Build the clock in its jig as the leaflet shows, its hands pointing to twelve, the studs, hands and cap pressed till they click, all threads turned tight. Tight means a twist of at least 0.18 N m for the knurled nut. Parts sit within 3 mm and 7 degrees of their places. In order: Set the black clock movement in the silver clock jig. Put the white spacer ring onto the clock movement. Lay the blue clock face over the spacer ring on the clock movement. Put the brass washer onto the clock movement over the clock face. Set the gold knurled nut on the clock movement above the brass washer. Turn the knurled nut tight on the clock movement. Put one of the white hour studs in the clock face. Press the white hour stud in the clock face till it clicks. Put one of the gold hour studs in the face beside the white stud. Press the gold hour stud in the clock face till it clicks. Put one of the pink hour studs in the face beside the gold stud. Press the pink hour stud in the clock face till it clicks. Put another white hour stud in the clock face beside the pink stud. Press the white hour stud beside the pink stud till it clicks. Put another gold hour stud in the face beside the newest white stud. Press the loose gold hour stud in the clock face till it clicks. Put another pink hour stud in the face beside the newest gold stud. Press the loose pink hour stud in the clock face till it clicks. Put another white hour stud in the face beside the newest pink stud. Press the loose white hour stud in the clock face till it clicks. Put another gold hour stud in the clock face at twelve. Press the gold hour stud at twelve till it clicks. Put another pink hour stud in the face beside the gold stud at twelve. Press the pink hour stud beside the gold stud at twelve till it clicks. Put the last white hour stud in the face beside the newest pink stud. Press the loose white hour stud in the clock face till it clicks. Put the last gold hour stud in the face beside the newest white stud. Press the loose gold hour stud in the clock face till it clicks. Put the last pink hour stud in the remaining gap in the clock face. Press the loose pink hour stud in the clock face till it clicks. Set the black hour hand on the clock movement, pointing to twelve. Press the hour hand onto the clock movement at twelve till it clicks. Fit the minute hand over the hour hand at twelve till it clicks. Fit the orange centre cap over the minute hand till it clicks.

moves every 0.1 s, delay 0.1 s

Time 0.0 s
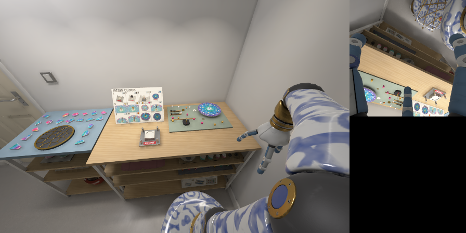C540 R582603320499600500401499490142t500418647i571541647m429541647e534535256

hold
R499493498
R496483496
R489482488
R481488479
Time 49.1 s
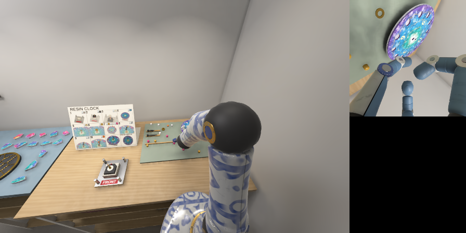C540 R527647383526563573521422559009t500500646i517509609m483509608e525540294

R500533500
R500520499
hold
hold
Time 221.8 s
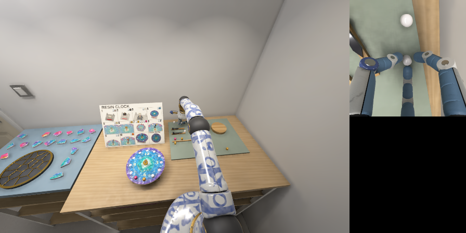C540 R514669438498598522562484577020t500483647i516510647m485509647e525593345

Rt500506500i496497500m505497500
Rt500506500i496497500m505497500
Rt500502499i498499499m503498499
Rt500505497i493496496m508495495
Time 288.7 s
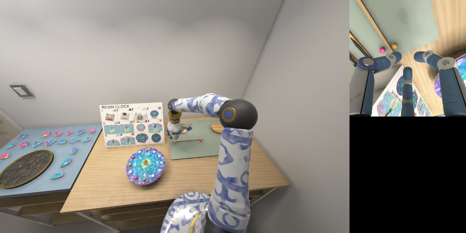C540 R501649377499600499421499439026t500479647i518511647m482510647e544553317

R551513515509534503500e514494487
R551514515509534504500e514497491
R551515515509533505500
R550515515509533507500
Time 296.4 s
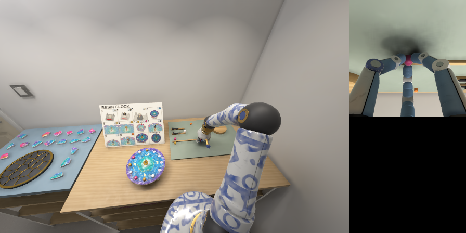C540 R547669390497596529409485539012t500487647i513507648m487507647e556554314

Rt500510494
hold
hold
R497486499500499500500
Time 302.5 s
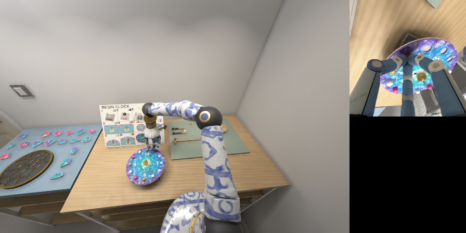C540 R467652360504596471512471405001t500491647i507504647m493504647e530572336

R500501499t500505500
R500503499t500504498i493496496m506497497
R501504499t500504497m507496496
R501506499
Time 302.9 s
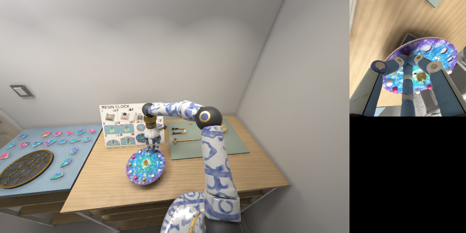C540 R467652360504596471512471405000t500492647i507504648m493504648e530572336

R501509499
R501511498
R501512498500499496500t500506497i489494494m510495495
R500513498501499493500
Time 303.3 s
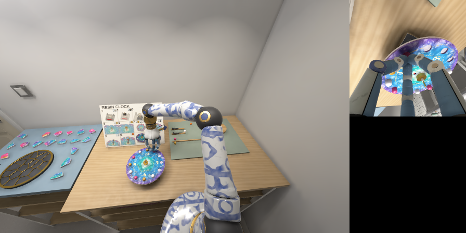C540 R467653360504596471512471405000t500493647i507504648m493503647e530572336

R501514497505500497500
R503515497506501505500
R505515499500501509500
R504515501494501509500
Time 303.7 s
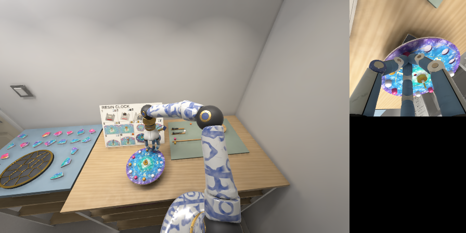C540 R466653360502597476512476404000t500493646i508504648m493503646e530570335

R503515501494501505500
hold
hold
R500506501500499495500
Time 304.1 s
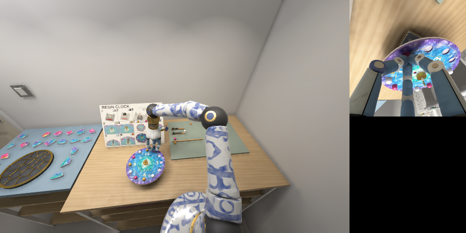C540 R467653360495595470513471405000t500493646i508504648m493503646e535572336

R500496504501499491500i489494494m509495496
R503486506501503492500t500501499i495497496m505498497
R508478509502509494500t500492500i505502498m495503499
R516483516504520494500t500487500i511506499m489507500
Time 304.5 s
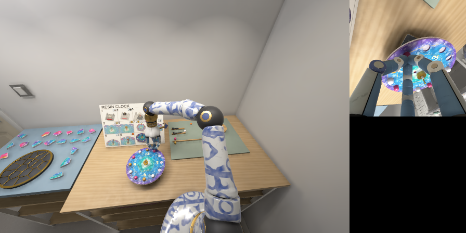C540 R468649361503596471507471405000t500492646i507504647m494503646e531571335

R523493523505530492500i511506500m489507501
R527498527505535491500i508505501
R528500529505537491500t500497500e507497497
R528501529505537492500
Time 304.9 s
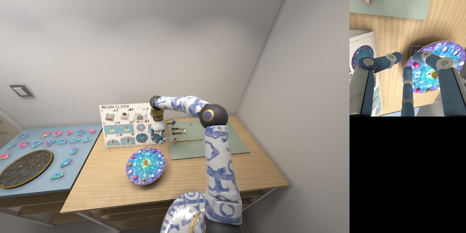C540 R478646371503597477463479410024t500480646i517510647m483510647e533567332

R529502529505537493500
R529502529506538493500
R529504529506538493500
R528505529506538494500
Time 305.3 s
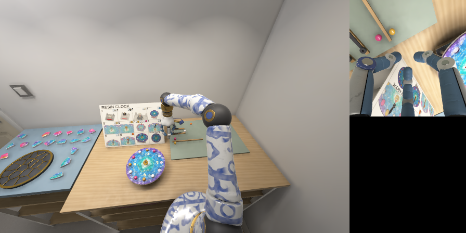C540 R490647384501599483418491443026t500479646i518510647m482511647e535566331

R528507529506539495500
R529508529506540495500
R530510530505540496500
R529511530505540497500
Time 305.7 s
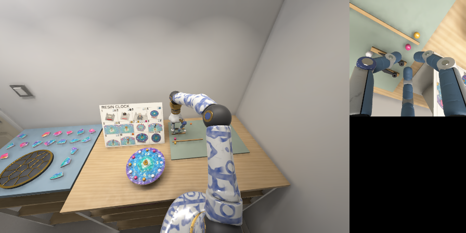C540 R502650397501599490400501498026t500479646i518510647m482511647e536568332

R529512529506541497500
R529512530506542498500
R528513528505539499500
R521517521504529500500
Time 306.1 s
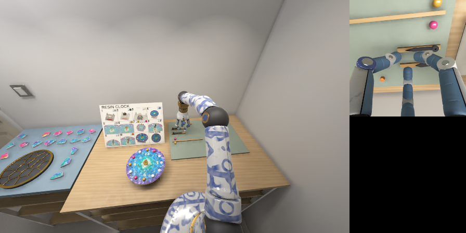C540 R516656412500600498421501561026t500479646i518510647m482511647e537575337

R512520511503516500500
R505514504
hold
R500500500
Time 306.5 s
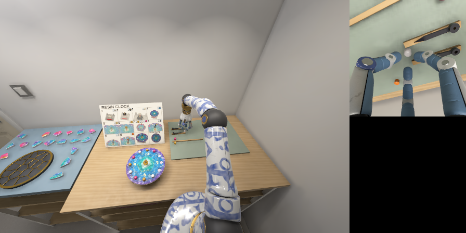C540 R519661415500600500431500572026t500479646i518510647m482511647e538577339

R500499500500500500500
hold
R500501500
R499507499
R499513499
R499514499
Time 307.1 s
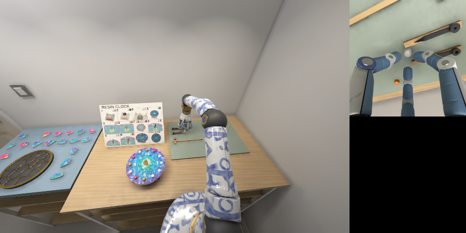C540 R519662415500600500431500572026t500479646i518510647m482511647e537578339

R500511500
R500509500e503505503
R500507500
R501505500
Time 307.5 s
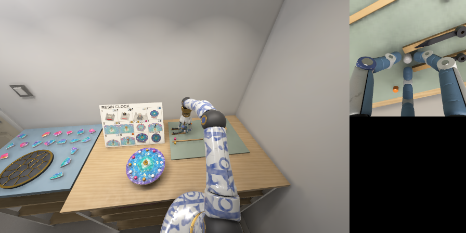C540 R519668415500600500430500572026t500479646i518510647m482511647e538580340

hold
hold
Rt500502500i497498500m503498500
Rt500504500i495497500m505497500
Rt500504501
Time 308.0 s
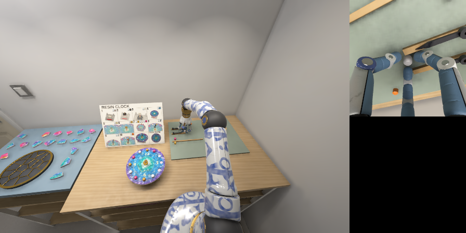C540 R519669415500600500430500572025t500479646i517510647m482510647e538580340

Rt500504500i495497499m505497499
Rt500505500i495497500m505497500
Rt500506500m505497500
Rt500502499i497499498m503498498
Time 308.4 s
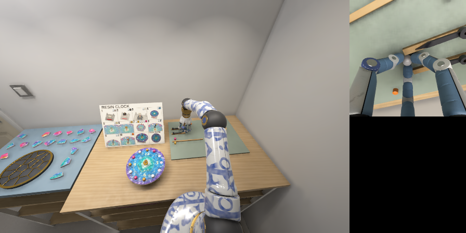C540 R519669415500600500430500572014t500484647i512507647m487507647e538580340

Rt500505496i492496494m508495494
Rt500509494i487493491m513492491
Rt500511494i487492492m514492491
Rt500510495m513493492
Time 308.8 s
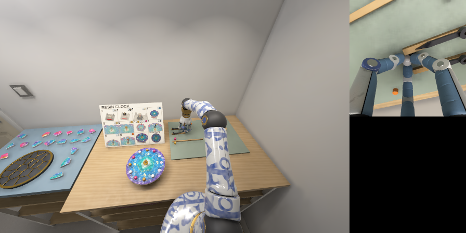C540 R519669415500600500430500572011t500485646i511506646m489506646e538580340

Ri488493493
hold
hold
R498486497
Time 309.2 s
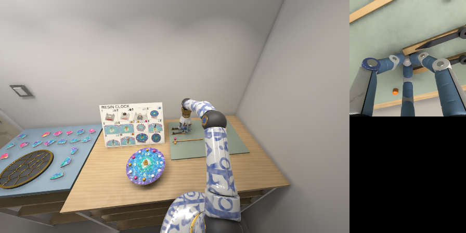C540 R519669415500600500430500572011t500485646i511506646m489507646e538580340

R494473492500498500500
R485471479500491500500
R477478467500485500500
R472482459500482500500
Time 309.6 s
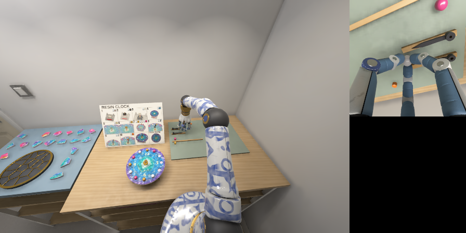C540 R516661410500600500427500568011t500485646i511506646m489507646e538573336

R470483456499481500500
R470486456499481500500
R469487455499480500500
R469489455499480500500
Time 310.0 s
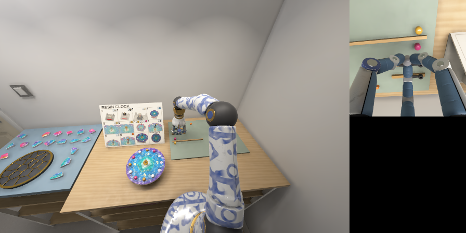C540 R504654393500600501411500546011t500485646i511506646m489507646e536560325

R469492455499481500500
R468495455499481500500
R469496454499481500500
R469498454499481500500
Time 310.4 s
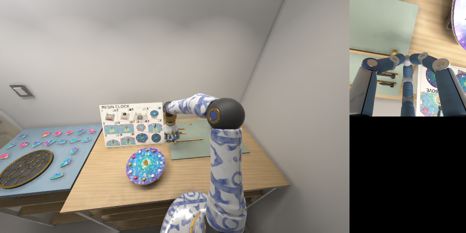C540 R491651373500600501402500519011t500485646i511506646m489507646e533551315

R470500456499482500500e495491486
R475505464499485501500
R482509473499488501500
R490507486i487494493m512492493
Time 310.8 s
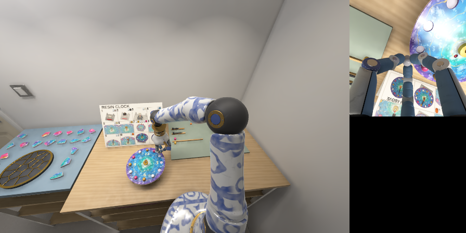C540 R479651355500600501400500493011t500485646i511506646m489507646e530547308

hold
R500500500
R500500500500500500500
R500500500
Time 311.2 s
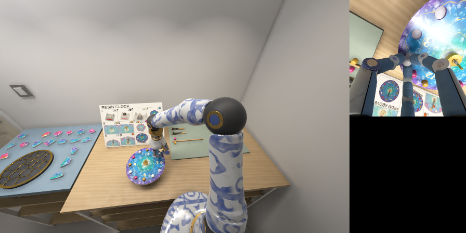C540 R476653352500600500401500488011t500485646i511506646m489506646e529547308

R500501500
R499503500
R498506499
R498506499
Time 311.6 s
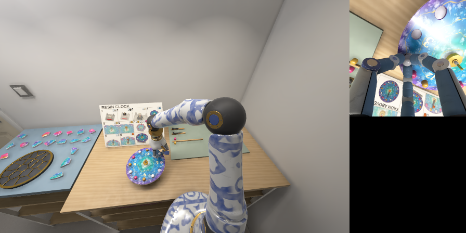C540 R476654351500600500401500488011t500485646i511506646m489506646e529547309

R499505499
hold
hold
R498500500
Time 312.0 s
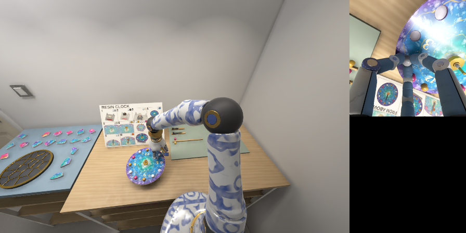C540 R475656351500600500401500488011t500485646i511506646m489506646e528548310

R497500500
hold
hold
hold
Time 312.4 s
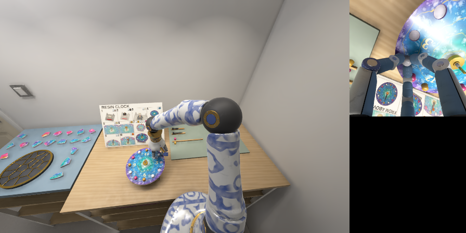C540 R475656351500600500401500488011t500485646i511506646m489506646e528548310

Rt500505498i494497497m507496497
Rt500500501i499500500m501500500
Rt500499500i501500500m499500500
Rt500499500i501501500m499501500
Rt500498499i502501499m498501499
Rt500497499i502502499
Rt500497500i503502500m497502500
hold
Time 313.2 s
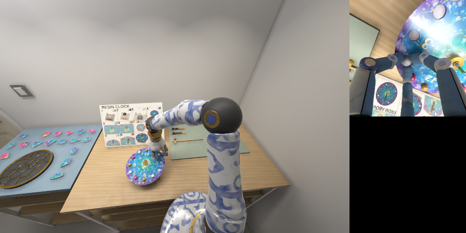C540 R475656351500600500401500488016t500482646i513507645m486507646e528548310

R502496500499500504500m497502500
R505490501498500512500i502501500
R507488501498500518500t500504500i498499501m503499500
R509492501498500521500
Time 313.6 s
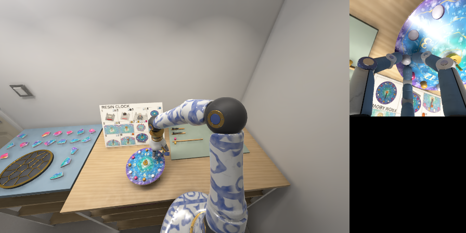C540 R475654351493600499401493488022t500480646i516509646m483509646e532547308

R507497502498500516500
R503499502499500508500t500515493i481489489m518490489
Rt500501500i499500500m501500500
Rt500508496i489494493m510494494
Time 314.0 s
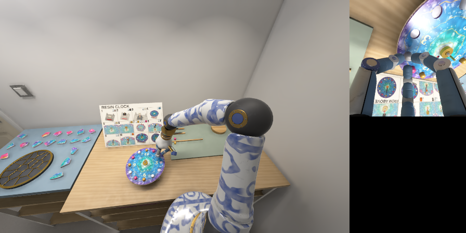C540 R477652352472596497405471488008t500487645i510506645m490506644e542546306

Rt500495503i504503503m495503504
Rt500500502i501501503m498501503
Rt500499503m498501504
Rt500502501i499499501m502499501
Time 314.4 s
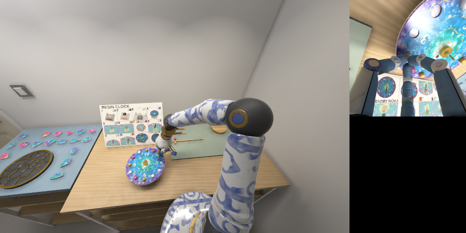C540 R477652352471596497405471488005t500488645i508505645m491505645e542546307

Rt500504500i496498500m504498500
Rt500505500i496498500m505498500
Ri496498500m504498500
Rt500501499i498499499m502499499
